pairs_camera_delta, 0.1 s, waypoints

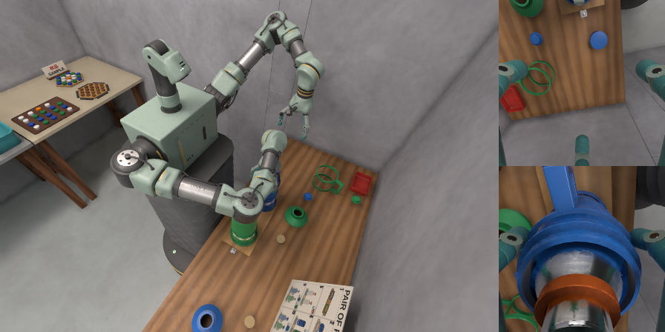R 81 58 1022, -5 64 77, -38 -72 58, 109, tips 0 -67 148, 53 30 147, -53 29 147. L 198 -171 956, -4 63 78, -98 -18 10, 120, tips 0 68 147, 59 -34 147, -59 -34 147. Base. Camera 1025, 4 -63 -78

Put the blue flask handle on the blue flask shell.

R: position x=+0 y=+3 z=+4 rotation rx=+0.2 ry=+0.4 rz=+0.3 grip=-15 thumb thumb_x=+0 thumb_y=+9 thumb_z=+1 index index_x=-15 index_y=-6 index_z=+0 middle middle_x=+14 middle_y=-6 middle_z=+1 | L: position x=+1 y=+0 z=+0 rotation rx=+0.1 ry=+0.2 rz=-0.1 grip=+1 thumb thumb_x=+0 thumb_y=+0 thumb_z=+0 index index_x=+0 index_y=+0 index_z=+0 middle middle_x=-1 middle_y=+0 middle_z=+0 | base forward=+0 left=+0 turn_left=+0.0
